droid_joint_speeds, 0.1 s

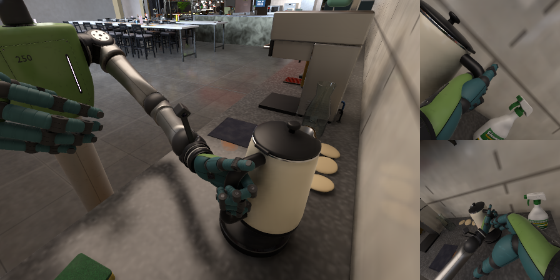R joints 58 43 -22 103 81 -74 64, 580 -161 357, -1 85 -52, 100 -2 -6, 96, tips 15 -12 123, 21 106 124, 4 106 125, -13 107 122, -28 104 102. L joints 57 -2 -43 51 -3 -7 120, 802 -113 219, 40 -92 -3, -91 -39 -14, 0, tips 70 -93 79, 22 -59 83, 5 -43 71, -11 -39 71, -30 -55 85. Camera 888 -272 470, -44 70 -56, 85 53 -1

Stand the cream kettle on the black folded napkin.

[0.00, 0.00, 0.00, 0.00, 0.00, 0.00, 0.00, 0.00, 0.000, 0.000, 0.000, 0.000, 0.000, 0.000, 0.000, 0.000, 0.000, 0.000, 0.000, 0.000, 0.000, 0.000, 0.000, -0.26, 0.63, -0.19, 0.96, -0.27, -0.35, 0.57, 1.00, 0.000, 0.000, 0.000, 0.000, 0.000, 0.000, 0.000, 0.000, 0.000, 0.000, 0.000, 0.000, 0.000, 0.000, 0.000]
